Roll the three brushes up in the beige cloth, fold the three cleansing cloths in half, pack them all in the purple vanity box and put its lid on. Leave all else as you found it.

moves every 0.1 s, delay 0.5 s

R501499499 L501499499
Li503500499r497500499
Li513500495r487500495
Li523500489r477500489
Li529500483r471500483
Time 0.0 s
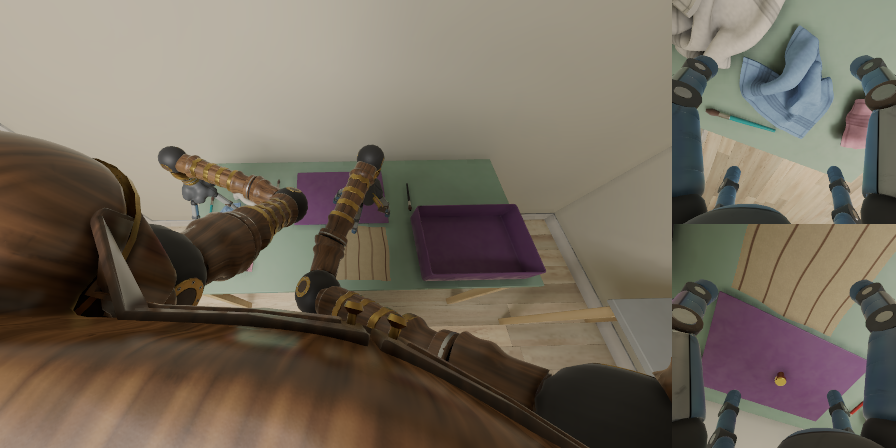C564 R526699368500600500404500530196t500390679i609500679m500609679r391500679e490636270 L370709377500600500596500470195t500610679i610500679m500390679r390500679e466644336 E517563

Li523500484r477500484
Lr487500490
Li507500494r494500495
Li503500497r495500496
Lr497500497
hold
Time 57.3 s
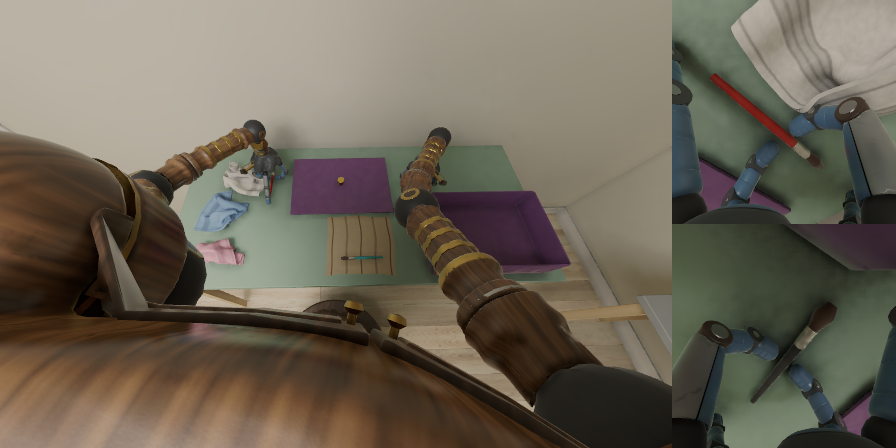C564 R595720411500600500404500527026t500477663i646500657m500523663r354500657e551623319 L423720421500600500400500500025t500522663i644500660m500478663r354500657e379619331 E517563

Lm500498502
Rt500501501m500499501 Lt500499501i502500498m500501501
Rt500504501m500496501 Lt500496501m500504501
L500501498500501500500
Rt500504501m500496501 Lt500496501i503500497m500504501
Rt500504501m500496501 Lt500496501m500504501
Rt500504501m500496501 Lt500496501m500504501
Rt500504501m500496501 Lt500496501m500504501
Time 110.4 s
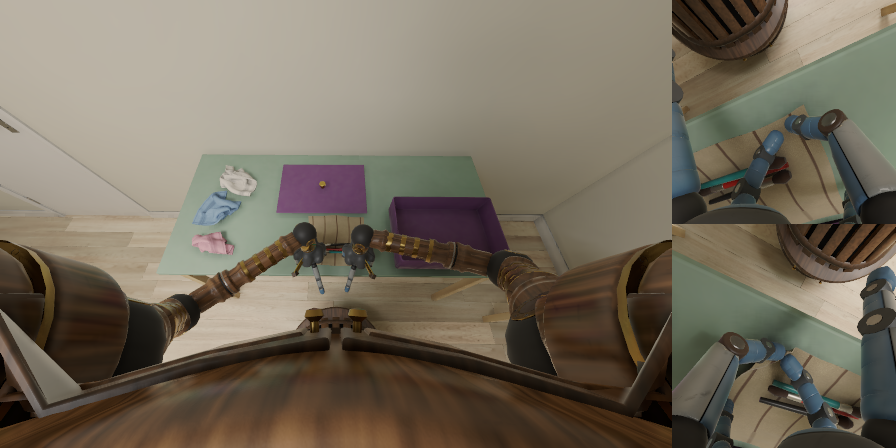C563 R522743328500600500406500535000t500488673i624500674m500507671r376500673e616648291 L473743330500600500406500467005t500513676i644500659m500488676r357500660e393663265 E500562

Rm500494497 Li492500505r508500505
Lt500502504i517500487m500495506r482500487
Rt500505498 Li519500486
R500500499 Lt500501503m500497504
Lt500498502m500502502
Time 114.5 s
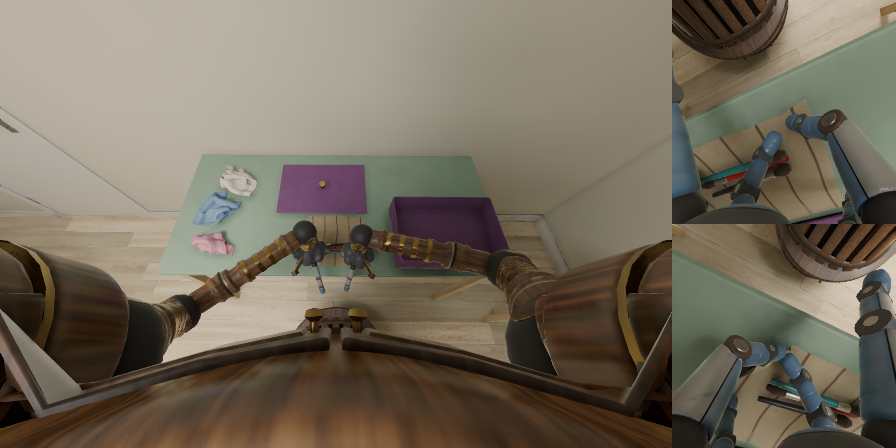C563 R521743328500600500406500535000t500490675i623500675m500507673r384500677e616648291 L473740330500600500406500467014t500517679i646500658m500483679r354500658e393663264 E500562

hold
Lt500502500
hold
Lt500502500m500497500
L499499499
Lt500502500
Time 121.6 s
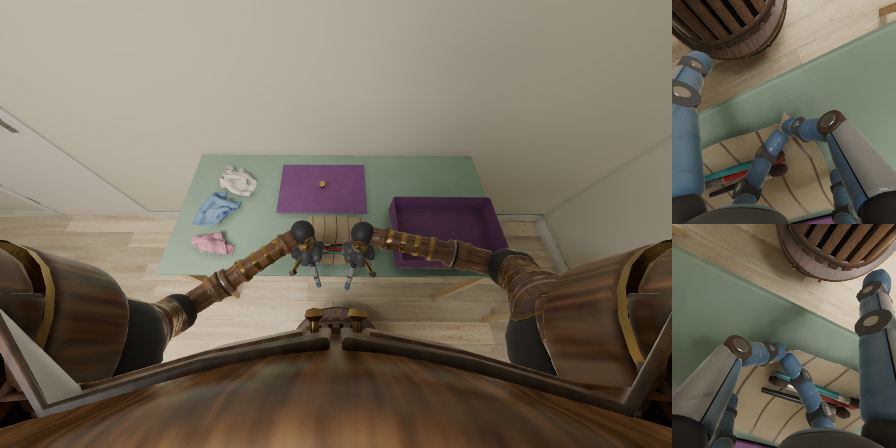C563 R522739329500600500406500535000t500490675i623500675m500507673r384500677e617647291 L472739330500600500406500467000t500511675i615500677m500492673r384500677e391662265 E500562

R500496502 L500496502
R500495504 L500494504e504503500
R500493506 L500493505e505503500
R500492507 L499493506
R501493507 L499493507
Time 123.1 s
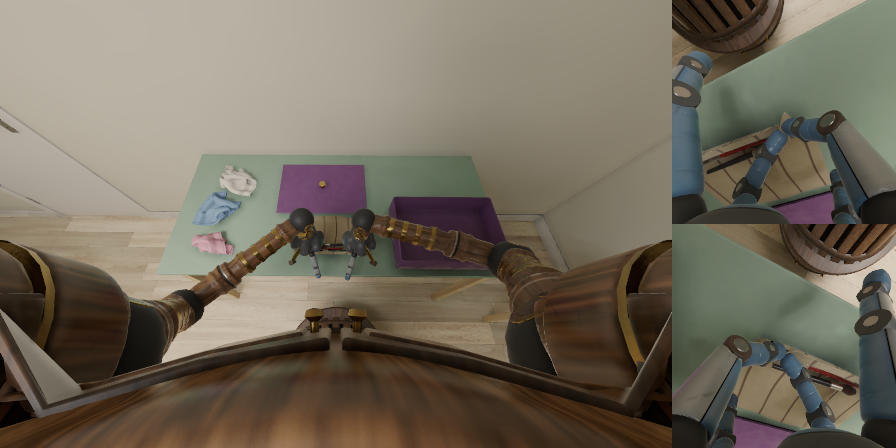C563 R522732338500600500406500535000t500490675i623500675m500507673r384500677e616644296 L471732339500600500406500467000t500511675i615500677m500492673r384500677e394663268 E500562

R500502510 L500502510
R500503510 L500503509
R500503510 L500504510
R500504510 L500504510
R500505510 L500505510
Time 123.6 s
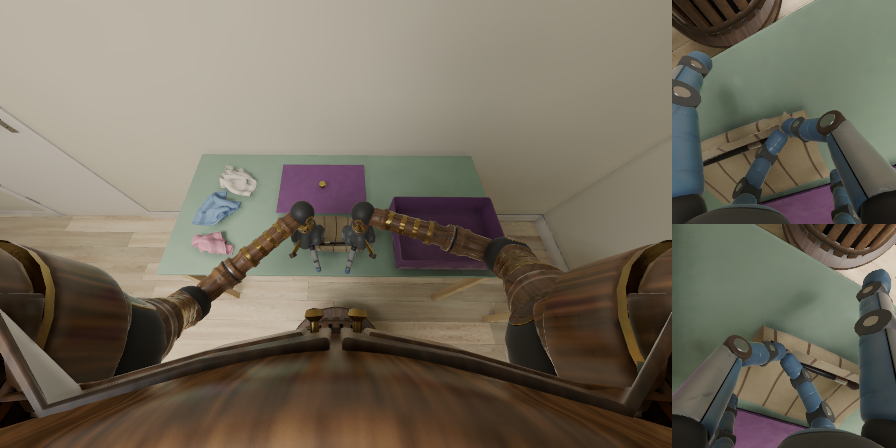C563 R522732344500600500406500535000t500490675i623500675m500507673r384500677e614644299 L471732345500600500406500467000t500511675i615500677m500492673r384500677e398664271 E500562

R500505509 L499505510
R500504507 L500504507
R500503504 L500503504
L500501501
R500500500
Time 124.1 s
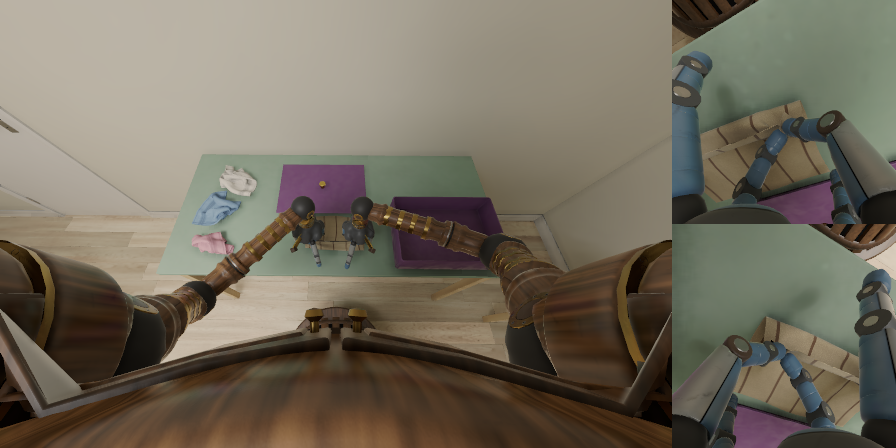C563 R522734350500600500406500535000t500490675i623500675m500507673r384500677e612644301 L472734351500600500406500467000t500511675i615500677m500492673r384500677e401664274 E500562

hold
hold
R500500501 L499501502
R500502504 L500502505
R500503505 L500503507
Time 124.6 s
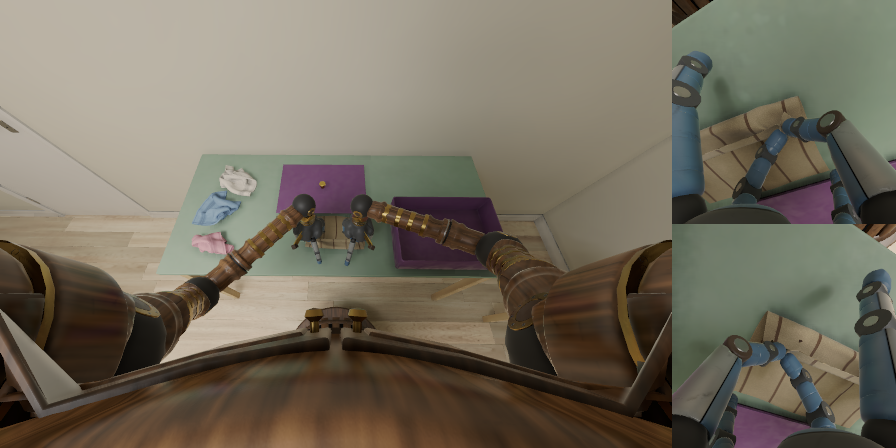C563 R522736354500600500406500535000t500490675i623500675m500507673r384500677e610644302 L472736354500600500406500467000t500511675i615500677m500492673r384500677e402663276 E500562

R500504506 L500504507
R500504505 L499504506
R500503503 L500503504
R500503502 L500502502
R500502501 L500502501
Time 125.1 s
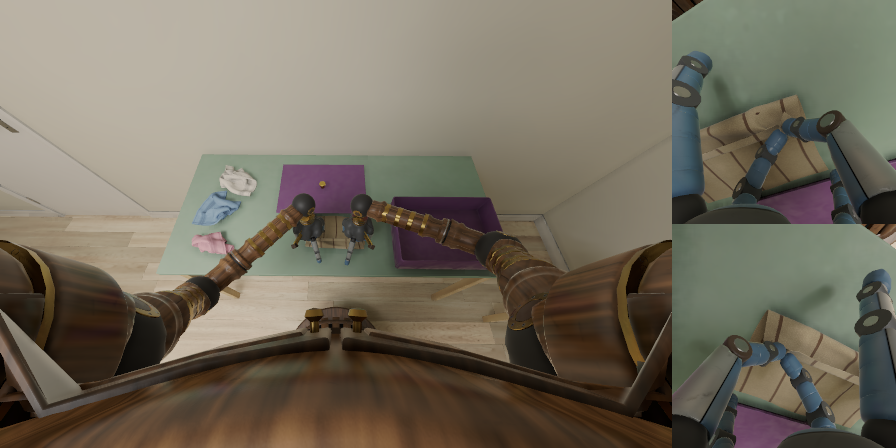C563 R522737355500600500406500535000t500490675i623500675m500507673r384500677e610644303 L472737356500600500406500466000t500511675i615500677m500492673r384500677e403663277 E500562

hold
hold
hold
Rt500504498i503500498m500495497r498500499 Lt500494497i503500499m500507496r498500499
R500499499t500498500i513500491m500503501r486500493 L499499499t500501500i515500492m500499500r486500492
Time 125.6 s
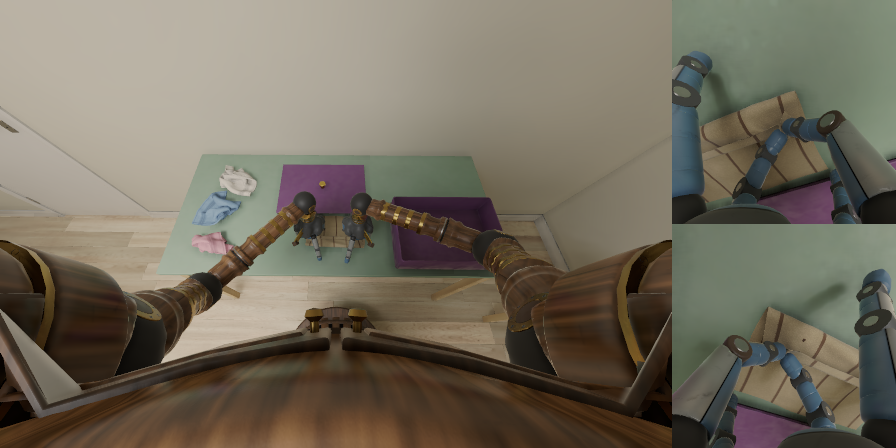C563 R522739358500600500406500535000t500490675i623500675m500507673r384500677e608644304 L472739359500600500406500467000t500511675i615500677m500492673r384500677e404663280 E500562

Rt500490503i521500485m500512505r479500488 Lt500509503i522500487m500489504r476500486
Rt500488503i519500486m500515505 Lt500512504i524500484m500485506r478500486
Rr484500489 L500499499i518500487r484500488
Rt500496501i506500495r488500490 Lr491500492
R500499499i506500495
Rr496500496 Lm500499500
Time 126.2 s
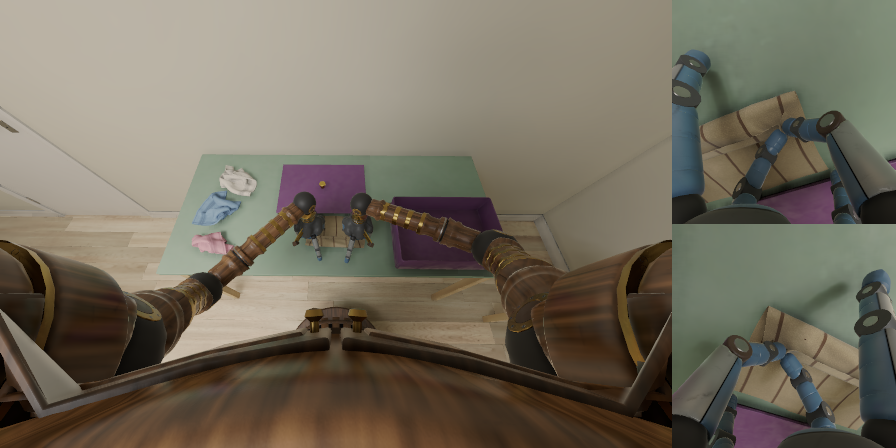C563 R522740358500600500406500535000t500489676i623500675m500508673r380500675e608644304 L472739359500600500406500467000t500511675i620500675m500492673r381500675e404663280 E500562

hold
hold
hold
hold
hold
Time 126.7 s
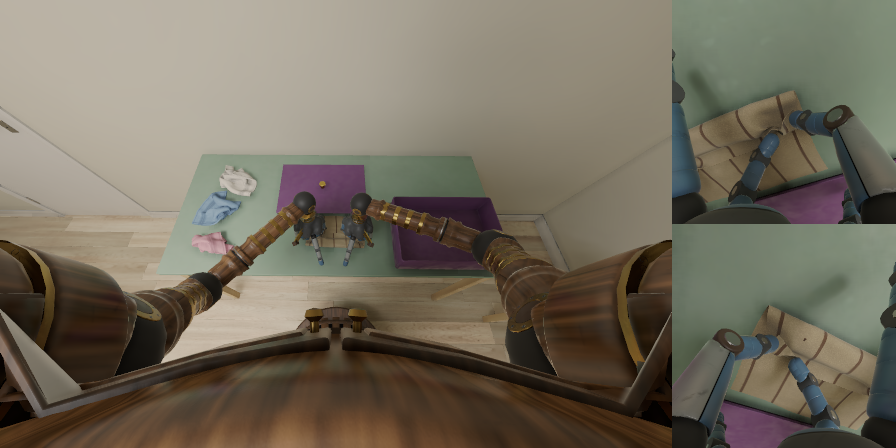C563 R522739358500600500406500535026t500477679i644500659m500522678r355500659e608644304 L472739359500600500406500467026t500523679i646500658m500477679r355500658e404663280 E500562

hold
R500498499t500499500m500502500 L500498499t500501500m500499500
R500495499 L500495499
R500492499t500498500m500503500 L499491499t500502500m500498500
R501488499t500498500 L498488499m500498500
R501486499t500497500m500503500 L499487498t500503500m500497500
R501486499 L499486498
R502487497t500498500m500502500 L499487496t500503500m500497500
R503488493 L498488493
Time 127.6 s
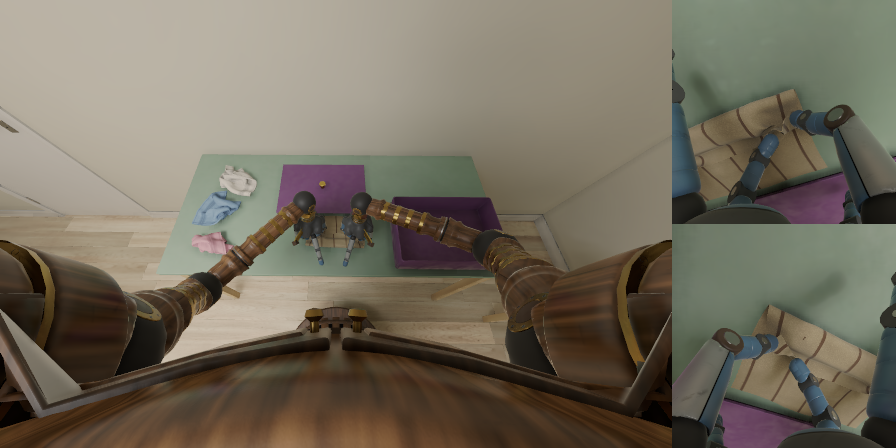C563 R522738358500600500406500535028t500476679i646500658m500524678r354500657e608644304 L472738359500600500406500467028t500524679i646500658m500476679r354500657e404663280 E500562

R505489488t500498500m500502500 L498489489t500502500m500497500
R506488483 L497488486m500498500
R507489481t500497500m500503500 L496489483t500502500m500498500
R507490481 L496490483
R506492483t500497500m500503500 L496492485t500503500m500498500
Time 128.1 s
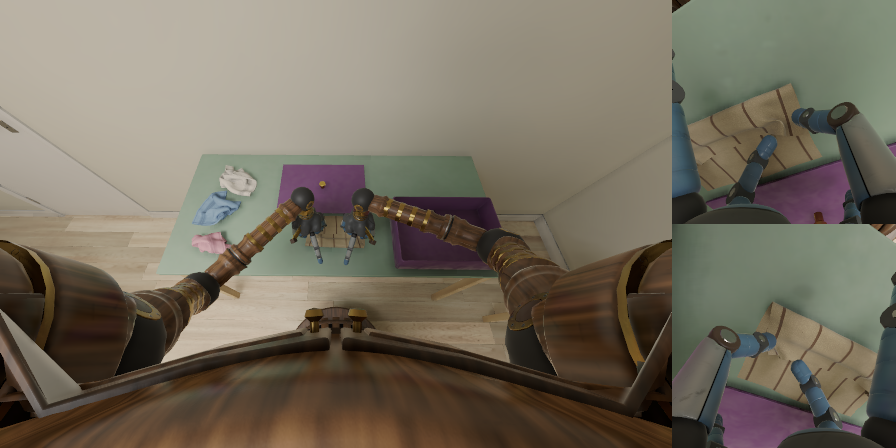C563 R523731357500600500406500535035t500473679i646500658m500527678r354500657e611642304 L471731358500600501406500467035t500528679i646500658m500473679r354500657e402662279 E500562

R505494487 L497495489m500498500
R503497492t500499500 L498497493
hold
hold
hold
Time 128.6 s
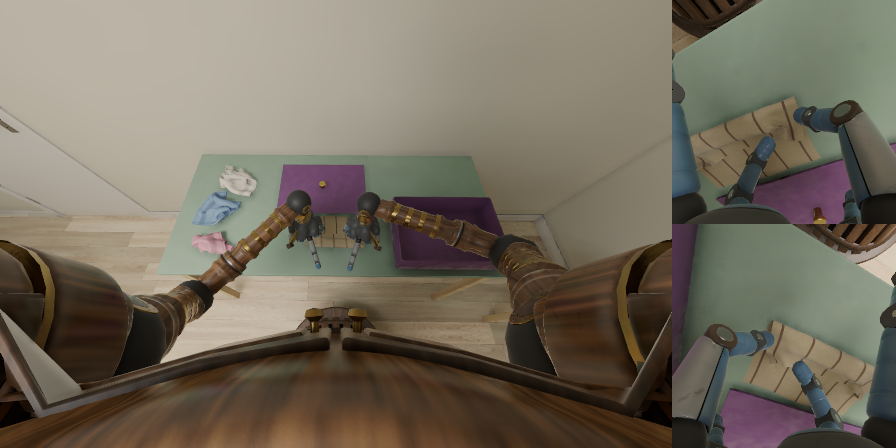C563 R527726348499600501406499535041t500470679i646500658m500530678r354500657e617641299 L469725351500600501406501467040t500530679i646500658m500470679r354500657e399663274 E500562

R500499499
hold
hold
R500499503500502500500 L500499502500497500500
R501499507500505500500 L500499506500494500500
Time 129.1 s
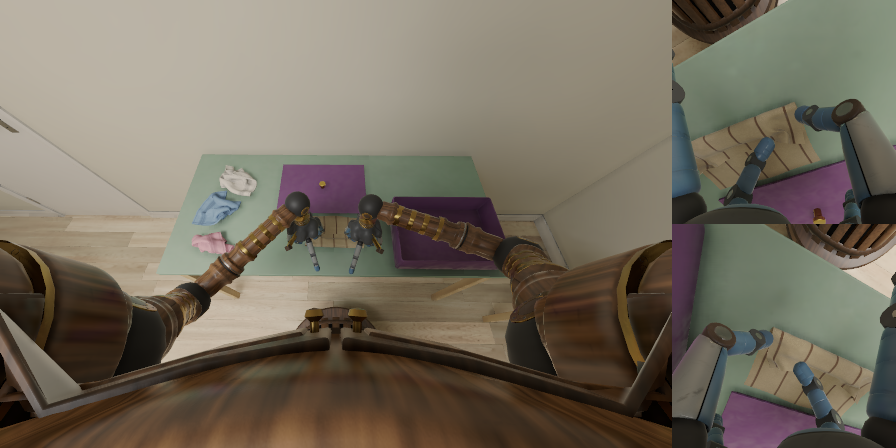C563 R528725346500600500406500535044t500468679i646500658m500532678r354500657e619641297 L469725349500600501406500467044t500532679i646500658m500468679r354500657e397663272 E500562

R501499513500508500500 L500499512500493500500
R500499517500509500500 L500499517500492500500
R500498519500509500500 L500498519500490500500
R501498519500509500500 L500498518501490500500
R501498515501509500500 L500498514501492500500
R500499510501507500500 L500498509501494500500
R500499505501504500500 L500499504501496500500
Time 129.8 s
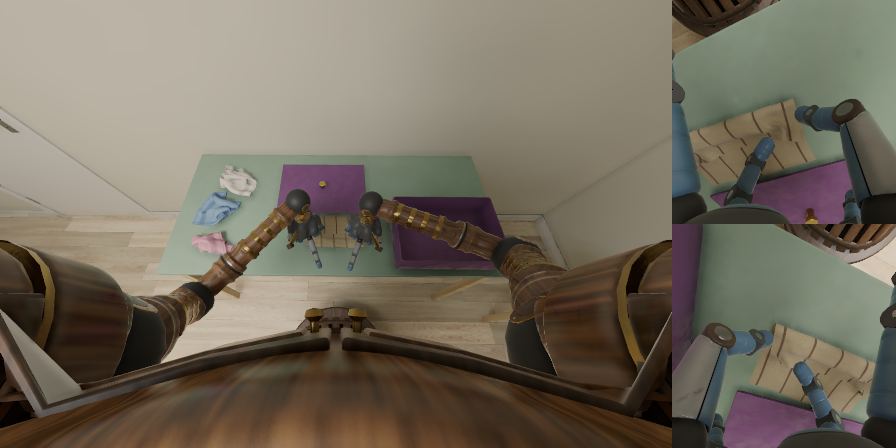C563 R528724349500600500409500541044t500468679i646500658m500532678r354500657e618642298 L469724352500600500408500460044t500532679i646500658m500468679r354500657e400663274 E500562

hold
R500499499
hold
hold
Lt500509503i496500503m500490503r504500503
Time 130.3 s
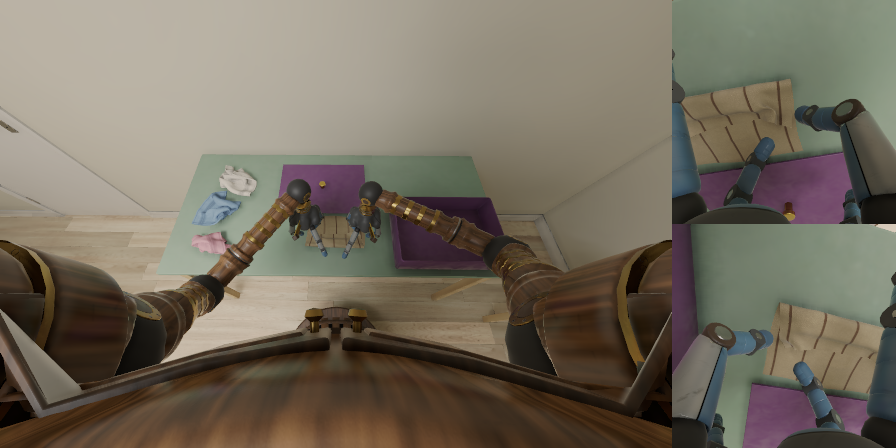C563 R528724358500600500417500555044t500468679i646500658m500532678r354500657e614644299 L469724361500600499416500446044t500532679i646500658m500468679r354500657e405664278 E500562

Lt500532507i485500511m500466507r515500511
Lt500554505i473500517m500440504r527500517
Lt500559498i470500517m500435497r530500517
Lt500544494i478500511m500453493r522500512
Lt500526494
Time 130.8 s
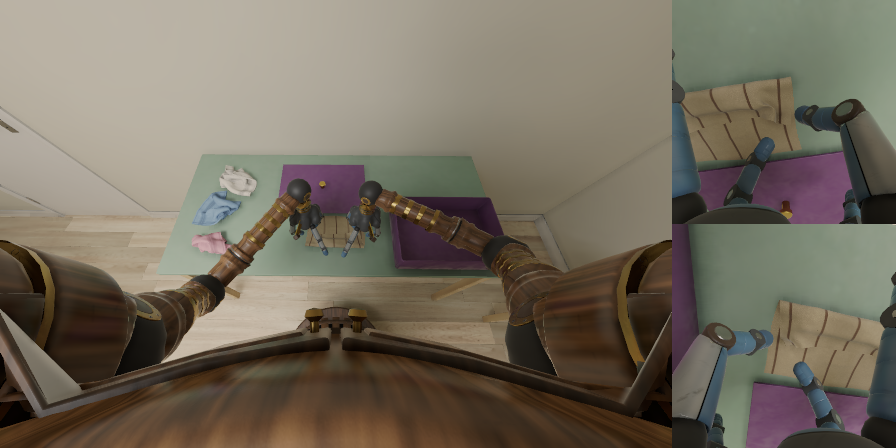C563 R528724359500600500418500557044t500468679i646500658m500532678r354500657e614644299 L469724361500600500417500445044t500532679i646500658m500468679r354500658e406664278 E500562

Lt500513496m500491497r505500502
hold
Lt500502499
Rm500501501 Lt500499500
Rt500489504i495500504m500511504r505500504
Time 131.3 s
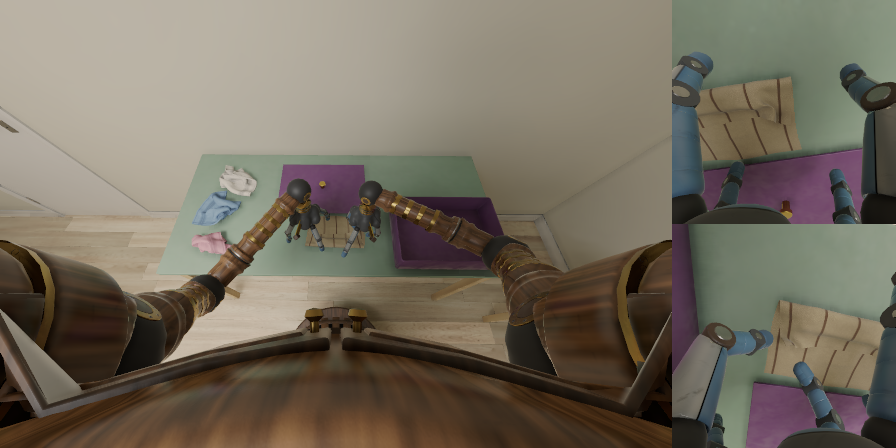C563 R529724359500600500418500557044t500468679i646500658m500532678r354500657e614644299 L469724361500600500417500445188t500603681i613500678m500396681r387500678e406664278 E500562

Rt500467507i484500512m500536508r516500513
Rt500441504i472500517m500561503r528500518
Rt500441498i470500516m500565496r530500517
Rt500458494m500545493r522500511
Rt500478494
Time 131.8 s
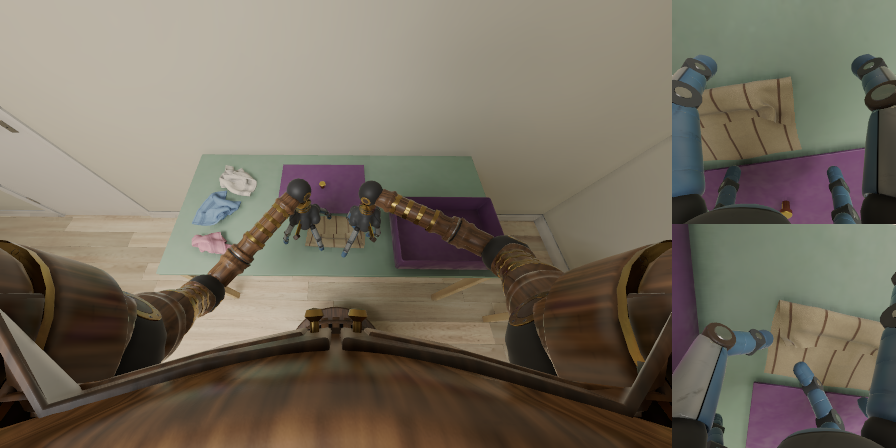C563 R529724359500600500418500557045t500468679i646500658m500532679r354500657e614644299 L469724361500600500417500445195t500611679i610500679m500391679r390500679e406664278 E500562

Rt500489496m500508497
hold
Rt500499500
Rt500504500i497500500m500498500r503500500 Lt500498500i498500500m500501500r501500500
Lt500495502i492500503m500507503r508500503
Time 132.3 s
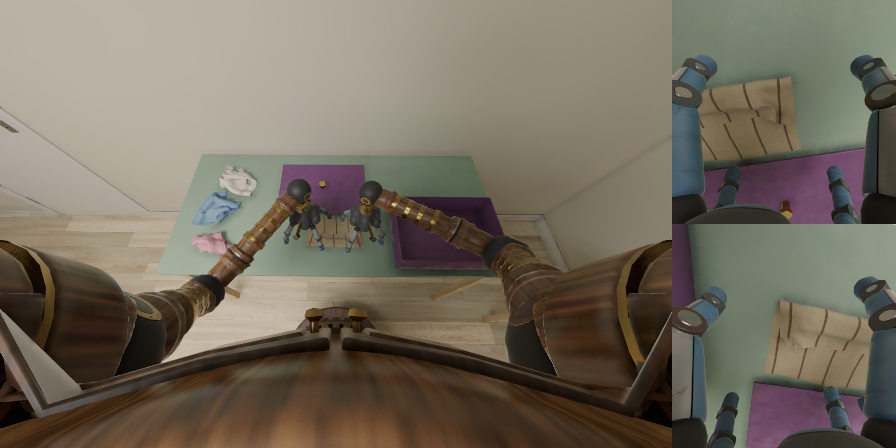C563 R528724359500600500418500557190t500396681i612500678m500605681r388500678e614644299 L469724361500600500417500445195t500610679i610500679m500391679r390500679e406664278 E500562

Rt500504500i496500500m500496500r503500499 Lt500497500i497500500m500503500r503500500
R499500500500501500500t500501501i497500501m500498501r501500501 L499500500500499500500t500499500i498500500m500501500r502500500
Rt500505501i492500502m500492502r507500502 Lt500496501i494500502m500506502r506500502
R500500501t500502500i497500500m500497500r503500500 L500500500t500499499i499500499m500500499r501500499
R500500501t500503499i497500499 L501500501500499500500t500497499i498500499m500502499r502500499
R500500501500501500500t500502499i498500499m500499498r501500498 L501500501t500498499i500500498
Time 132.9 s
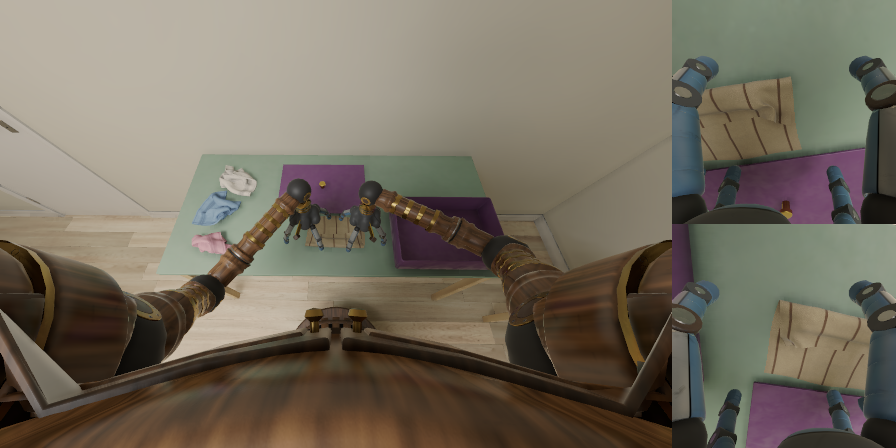C563 R528724359500600500418500557196t500393679i608500679m500608679r393500679e614644299 L469724361500600500417500445195t500608679i608500679m500392680r392500679e406664278 E500562

R499500501t500503500i496500500m500498499r502500499 L500501501t500496500i497500499m500502499r502500499
R499501501500501500500t500503500i496500500m500496500r504500500 L500501501500499500500t500496500i496500499m500503499r504500499
R499501501t500504500i496500500m500495500r505500500 L500501502t500496500i495500500m500507500r504500500
R500501502500501500500i496500500m500495500r505500500 L500501502t500497500i495500500m500504500r505500500
R500501503t500506500i496500500m500496500r504500500 L500501502501499500500t500494500i494500500m500504500r505500500
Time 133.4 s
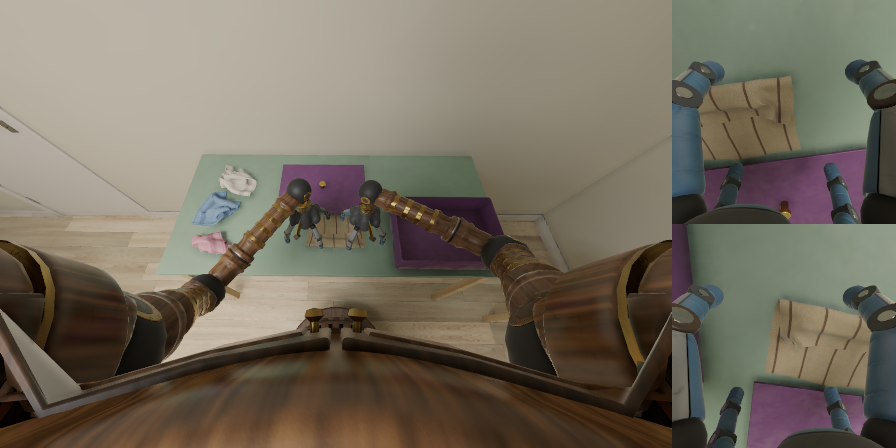C563 R528724360500600500418500557186t500397679i601500679m500602680r398500680e613644299 L469724362500600500418500443187t500604679i603500680m500397680r398500680e406664279 E500562

R499501502t500503500i496500500m500495500r504500500 L501501502t500497500i495500500m500504500r505500500
R499501502501501500500t500505500i496500500m500495500r505500500 L501501502500499500500t500495500i495500500m500504500r505500500
R500501503t500502500i496500500m500495500 L500501503500499500500t500499500i495500500m500504500r505500500
R500501503500501500500t500505500i495500500m500495500r505500500 L500502503500499500500t500495500i495500500m500504500r505500500
R499501503500501500500t500502500i495500500m500495500r505500500 L501502503500499500500t500496500i495500500m500504500r505500500
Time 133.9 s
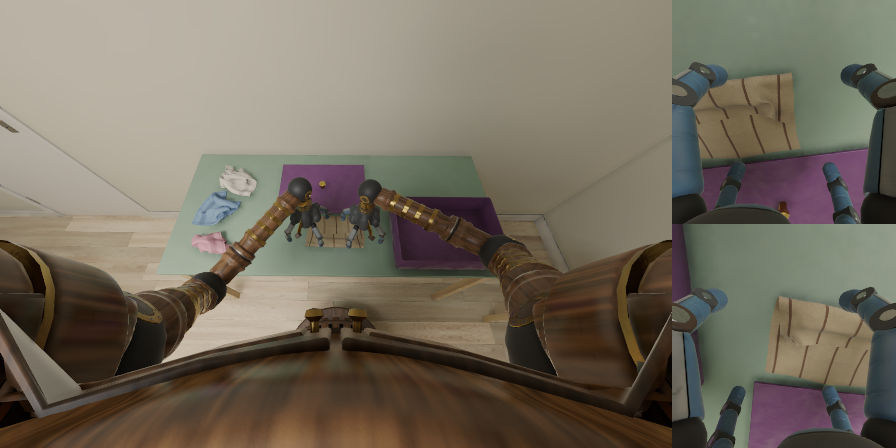C563 R528725361500600500419500559174t500403679i596500679m500596679r404500679e612644300 L469725363500600500418500442175t500598679i597500679m500403679r402500679e407664280 E500562

R499502504500502500500t500506500i495500500m500495500r505500500 L501501503t500494500i494500500m500504500r505500500
R500502504t500502500i495500500m500495500r505500500 L501501503501499500500m500505500r505500500
R500502503t500506500i495500500m500495500r505500500 L501502503t500495500i494500500m500505500r505500500
R499501503500501500500t500502500i495500500m500495500r505500500 L501502503500499499500m500505500r505500500
R499502503t500506500i495500500m500495500r505500500 L501502504500498499500t500495500i494500500m500505500r505500500
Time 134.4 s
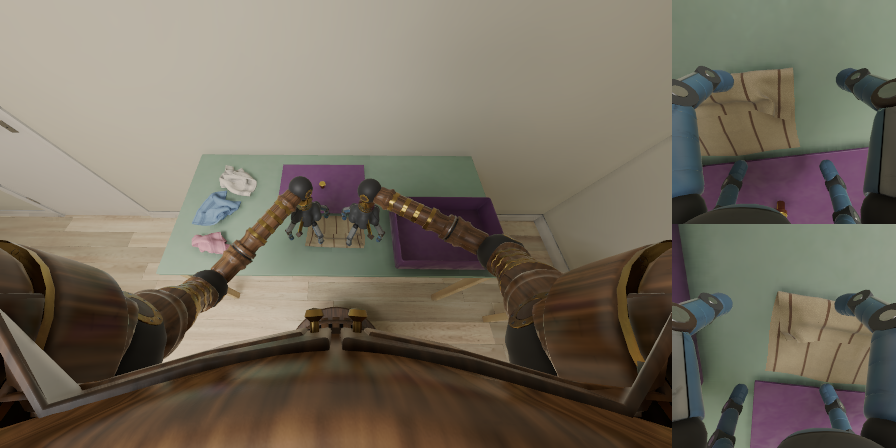C563 R528726363500600500420500560161t500409679i590500679m500589679r410500679e611644301 L469726365500600500419500441164t500592679i589500679m500408679r410500679e407663282 E500562

R499502504501501499500t500503500i495500500m500495500r505500500 L500502504t500498500m500505500r505500500
R499502504501501500500t500506500i495500500m500495500r505500500 L500502504t500495500i495500500m500505500r505500500
R499501504500501500500t500503500i495500500m500496500r505500500 L500502504500499500500t500498500m500505500r505500500
R500502504500502500500t500506500i495500500m500495500r505500500 L501501504t500494500i495500500m500505500r505500500
R500502504t500503500i495500500m500495500r505500500 L501501504501498500500t500497500m500505500r505500500
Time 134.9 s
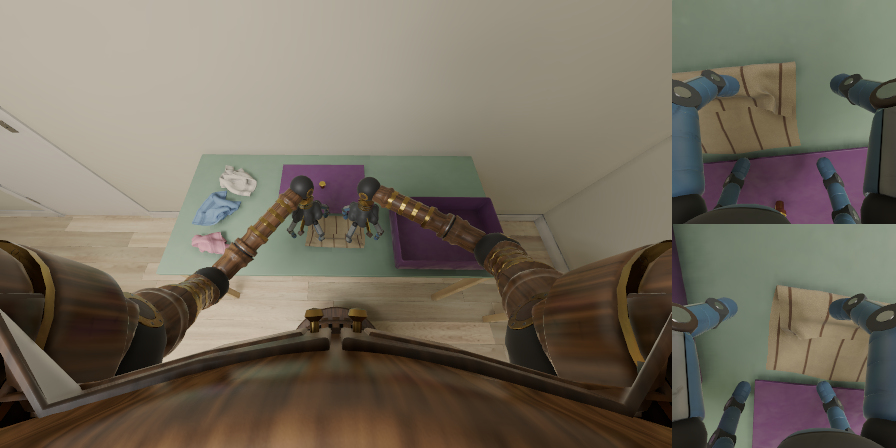C563 R528727365500600499421500562147t500416679i582500679m500582679r417500679e609645302 L470727367500600500420500439149t500584679i581500679m500415679r418500679e408663284 E500562

R499502503t500506500i495500500m500495500r505500500 L501502503t500494500i495500500m500505500r505500500
R499502503501501500500i496500500m500496500r505500500 L501502503t500497500i496500500m500505500r505500500
R499502504t500504500i495500500m500495500r505500500 L500502504500499500500t500495500i495500500m500505500r505500500
R499502504500501500500t500505500i495500500m500495500r505500500 L500502504t500496500i495500500m500505500r505500500
R499502504500501500500t500505500i495500500m500495500r505500500 L501502504500499500500t500495500i495500500m500505500r505500500
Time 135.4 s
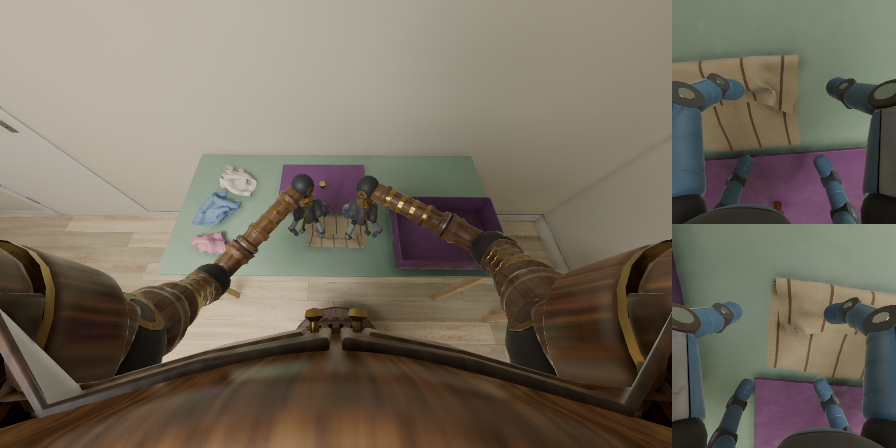C563 R527729368500600500423500564134t500422679i575500679m500575679r424500679e608645303 L471729370500600500422500438137t500579679i575500679m500422679r425500679e409662286 E500562

R499502504500501500500t500505500i496500500m500496500r505500500 L501502504t500495500i495500500m500505500r504500500
R500502503500502500500t500505500i495500500m500495500r505500500 L501502503501499500500t500495500i495500500m500505500r505500500
R500501503t500505500i495500500m500495500r505500500e498497505 L501502503501498500500t500495500i495500500m500505500r505500500
R499501503t500505500i495500500m500495500r505500500 L501501503t500495500i495500500m500505500r505500500
R499501504500501500500t500505500i495500500m500495500r505500500 L501501503500499500500t500495500i496500500m500505500r504500500
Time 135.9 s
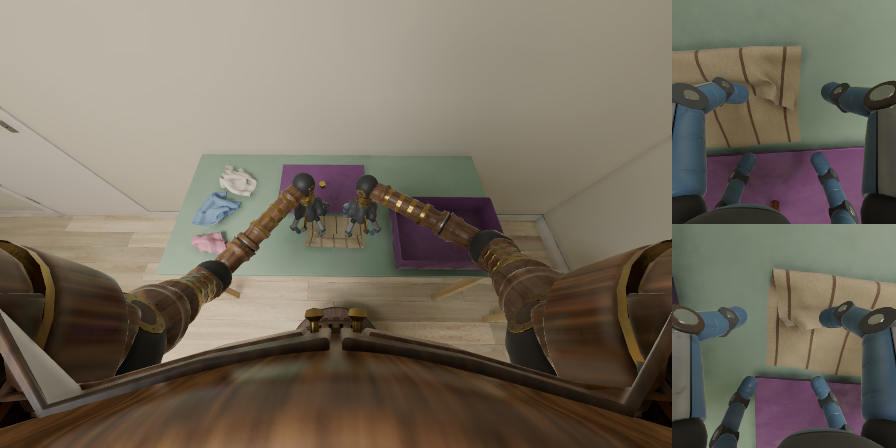C563 R527731371500600500424500565120t500429679i568500679m500568679r431500679e606645304 L471730373500600500423500436122t500571679i568500679m500429679r432500679e410661288 E500562

R499502503t500505500i495500500m500495500r505500500 L501502503500499500500t500495500i495500500m500505500r505500500
R500502503501501500500t500505500i495500500m500495500r505500500 L501502503500499500500t500494500i495500500m500505500r505500500
R500501503501501500500t500503499i496500499m500496499r504500499 L500501503t500494500i495500500m500505500r505500500
R500501503t500501500i499500500m500499500r501500500 L500500503500499500500t500494500i496500500m500505500r505500500
R499501502500501500500t500505500i495500500m500495500r505500500 L500501503t500494500i495500500m500505500r505500500
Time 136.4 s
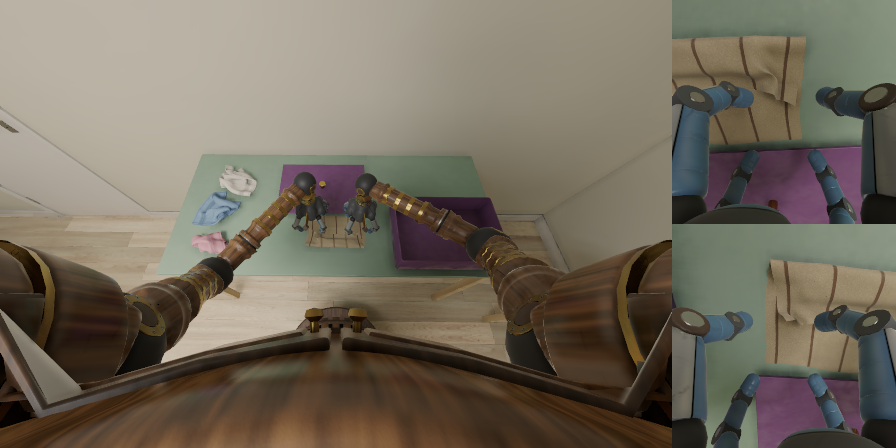C563 R527732373500600500426500567105t500437679i562500679m500562679r438500679e605644306 L472732375500600500425500434108t500564679i561500679m500436679r439500679e411661290 E500562

R499501502t500504500 L501501502501499500500t500495500i495500500m500505500r504500500
R500501502500501500500t500505500i495500500m500495500r505500500 L501501502t500494500i495500500m500505500r505500500
R500500502t500505500i495500500m500495500r505500500 L500501502500499500500t500496500i496500500m500505500r504500500
R499500502500501500500i495500500m500495500r505500500 L500501502t500495500i496500500m500505500r505500500
R499501502t500505500i495500500m500495500r505500500 L501501501500499500500i496500500m500505500r504500500
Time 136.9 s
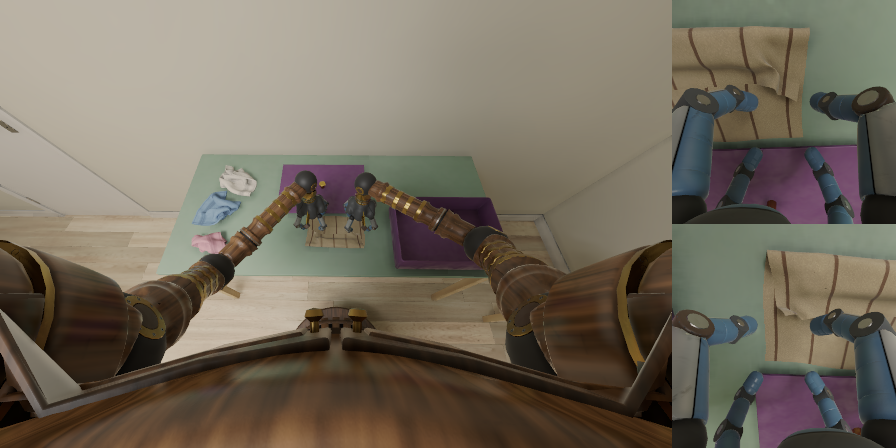C563 R527733375500600500427500568093t500443679i556500678m500556678r444500678e603644307 L472733378500600500426500433092t500555679i555500679m500444679r445500679e411660293 E500562

R500501501501501500500t500505500i495500500m500495500r505500500 Lt500497499i497500499m500504499r504500499
R500500500t500505500i495500500m500495500r505500500 L500500500t500499500i500500501m500501500r500501500
R500500500500501500500t500505500i495500500m500495500r505500500 L500500501501499499500t500495500i496500500m500505500r504500500
Rt500505500i495500500m500495500r505500500
R500500500t500505500i495500500m500495500r505500500 L499500500500499500500t500495500i495500500m500505500r504500500
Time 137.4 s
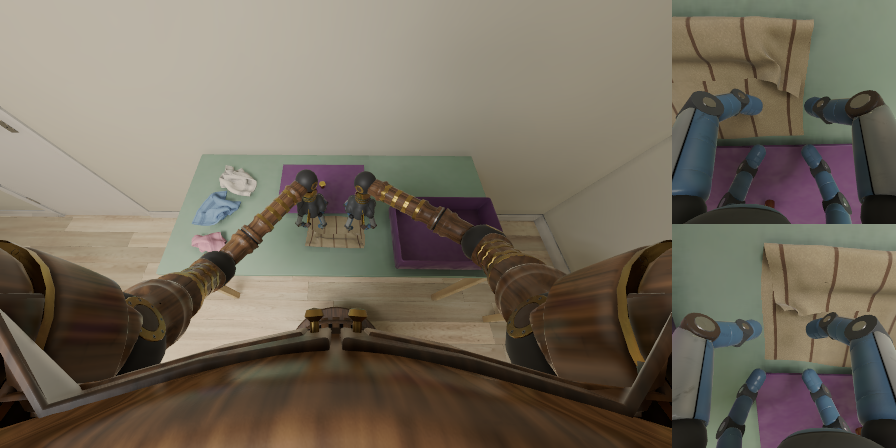C563 R526734377500600500428500570079t500451679i549500679m500549679r451500679e602644308 L473734379500600500427500431076t500547679i548500679m500451679r452500679e412659294 E500562

Rt500505500i495500500m500495500r505500500 Lt500496500i495500500m500505500r504500500
R500499500500501500500t500502499i496500499m500496499r504500499 Li495500500m500505500r504500500
Rt500500501i499500500m500499500r501500500 L500499499i495500500r504500500
Rt500502499i497500499m500497499r503500499 Lt500497499i497500499m500503499r503500499
Rt500507498i491500497m500491497r509500497 L500499499t500499500i499500500m500501500r500500501
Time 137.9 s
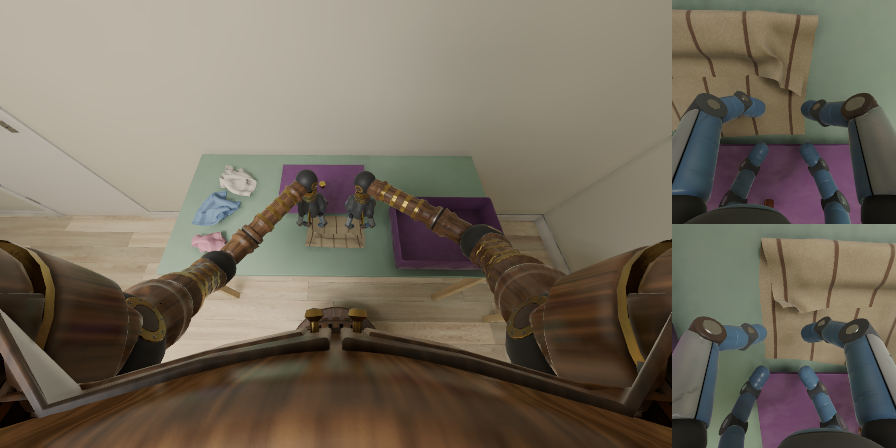C563 R526735378500600500429500571064t500458679i541500679m500542679r459500679e601645308 L473734380500600500428501430065t500541679i544500679m500457679r457500679e413659294 E500562

Rt500501500i500500501m501500500r500500501 Lt500501500r501500500
R500500499i503500501m500503501 L500500499t500501501
R499503499i505500502m500505502r495500502 L500503499t500501500
R499506499 L500506500r501500500
R499509499 L500509500
